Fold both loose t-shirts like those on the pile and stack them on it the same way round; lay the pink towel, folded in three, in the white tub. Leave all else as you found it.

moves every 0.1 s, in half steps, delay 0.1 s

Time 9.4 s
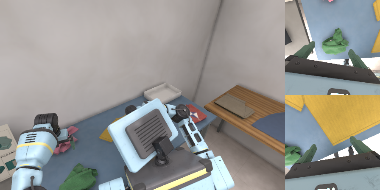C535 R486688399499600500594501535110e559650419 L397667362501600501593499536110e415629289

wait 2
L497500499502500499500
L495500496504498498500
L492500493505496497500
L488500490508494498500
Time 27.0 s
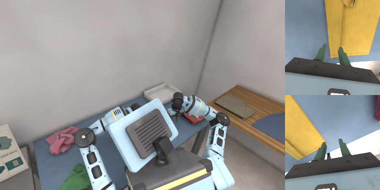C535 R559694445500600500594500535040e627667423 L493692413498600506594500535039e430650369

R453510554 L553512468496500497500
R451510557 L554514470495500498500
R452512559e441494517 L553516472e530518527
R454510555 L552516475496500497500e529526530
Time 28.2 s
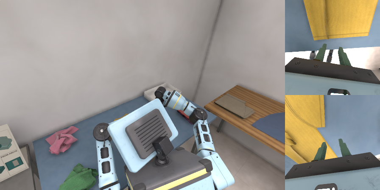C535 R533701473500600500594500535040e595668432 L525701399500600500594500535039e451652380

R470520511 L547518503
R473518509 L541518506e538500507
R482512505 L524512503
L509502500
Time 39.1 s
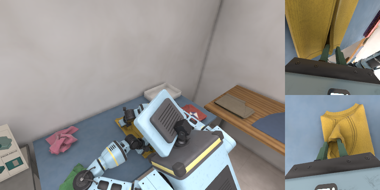C535 R464717456470587540579500561030e555671453 L521717406564570532556430544021e432692335

R495488496 L478494484495498512500
R495480496 L475492482495498512503
R501472497495500496500 L474482480495496516500
R510464502489500492503 L475472482493494522503
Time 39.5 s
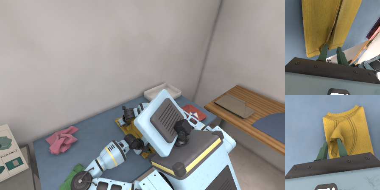C535 R463714455470587539579500561030e554670452 L516716402557577531561436547028e431688332

R522454502486500491500 L474460484492494524500
R531450504488500490500 L472456485490496523500
R536458504488500490500 L472458485490496523500
R536470504489500492500e520478512 L476466488493496522500
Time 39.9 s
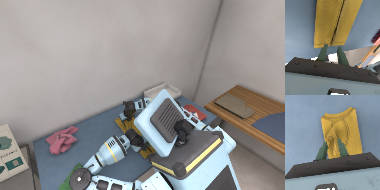C535 R468704456476592531579500561033e556666452 L510707398541587527569450553031e432678332

R523484501493500495500 L486482494496498513500
L495494498498498505503
hold
hold
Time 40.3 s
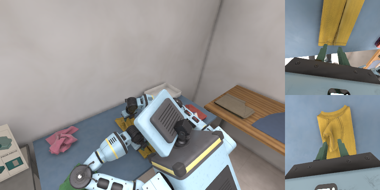C535 R472701456479594527579500561033e559663454 L508703397533591526572458556034e433673334

hold
hold
R522498502498486496500 L488496495501516506500
R547496503496472493500 L476492492502528512500e497496495
R565496504494466492500 L469490493501532515500e503490492
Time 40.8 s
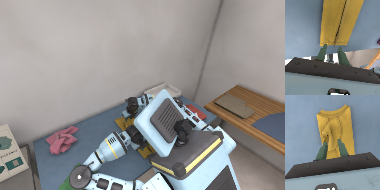C535 R475701456479595525575499567033e560663455 L506703396532592524577460550034e433673333

R571498502493466490500 L468492494501534515500e499496494
R580500501494466489500 L467494492501534515500
R583498500494466489500 L466494495501532515500
R586498496493466490500 L469494496501532515500
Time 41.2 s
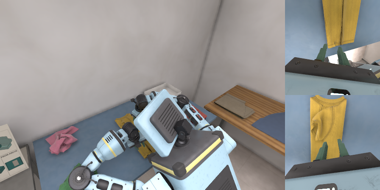C535 R491700456480597516555497583033e573664466 L499701395527595518591469528034e433672332

R586500492493466490500 L471496497502532517500
R581500487494464489500 L474496498502534517500
R574498482494464489500 L479496499501534515500
R563500474494466489500e543502514 L484498499501532515500
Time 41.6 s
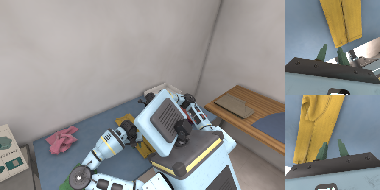C535 R509700454483598508531498595033e588667473 L493700394520597513598480504034e433672333

R552502466494466489500 L491500500501532515500
R542502460496466493500 L497502499502532512500e506492515
R536502457500466496500 L502504499503534510500
R534510453501466497500 L505508497502534508500
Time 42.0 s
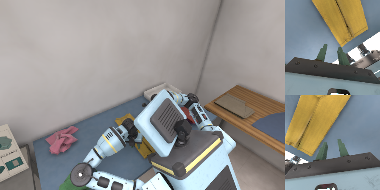C535 R520700447487599501506499600033e595667475 L491700394513599510597489479034e433672336

R531514452501466497500 L510512497502534508500
R529518451502466499500 L516518496504534507500
R527520448504464498500 L520522494504534507497
R524524442502464499500e493506499 L521524493502534508497
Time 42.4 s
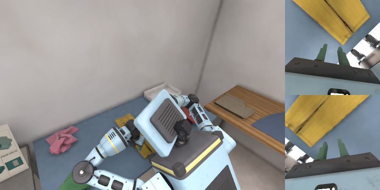C535 R527703436488599500480497598033e596669476 L494703393510599509589496455034e434673339

R521528440501466497500e485504497 L526526493502534508500
R520530438502466499500 L531530495504534507500
R515532434502466499500 L536532495504534507500
R510534427502466499500 L539534493502534508500
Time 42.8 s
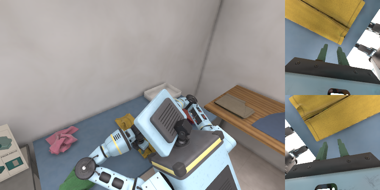C535 R531709423489599499455495589033e593671476 L500709392506599509575502434031e435674344

R503532428502468499500 L539532493501532506500
R501520454502480499500 L525520496502520504500
L509508500
hold
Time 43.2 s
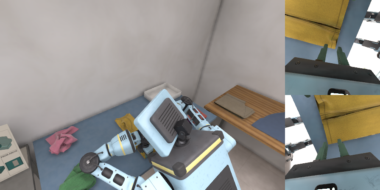C535 R532715411490599499440494580033e584673473 L506715391503599510561505421031e437677351

L500500500
R500502500 L500502500
R502510499 L500508500
R502518499 L499518503
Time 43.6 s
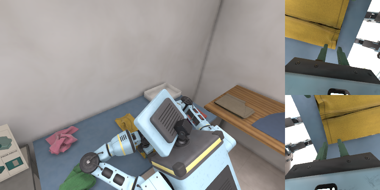C535 R532715411490599499440495580033e584673473 L506715392504599510561505421031e437677352

R503524501 L499522503
R503524501 L498522501
R504524500 L500522500
R502522499 L501520502
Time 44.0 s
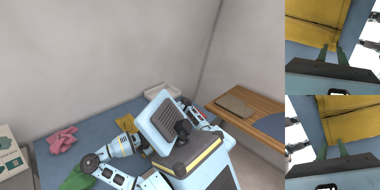C535 R533720411490599499440495580033e584676473 L506720392504599510561505421031e437680352

R500514500500498500497 L499512503
hold
hold
hold
hold
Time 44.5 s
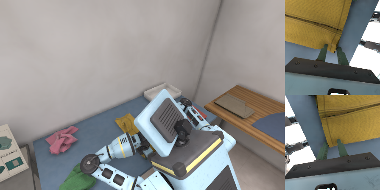C535 R533722411490599499439494579030e584678474 L506722392504599510561505421031e437681352

hold
R501504502 L498504501
R498504505499502498496 L497506504500500500495
R498504505 L496506505
R497504506500500500494 L496506505500500500490
R497504506 L497506504
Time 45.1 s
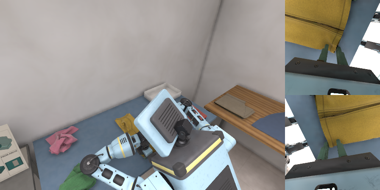C535 R532722412490599499440495580022e584678474 L505722393503599510561506421022e437682351

R497504504499500498495 L497506504497500499495
R497504506 L496506505e499496498
R497506506499500498495e503498501 L497506504498500501495
R495504507500500500500 L497506506
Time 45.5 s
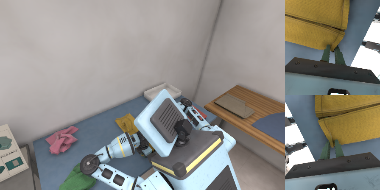C535 R532722413490599499439495579013e584678474 L505722394504599510561506421012e437681351

R497504506 L497506506
L496506505
R497506504
R499506503500500500494 L498506501499500498494
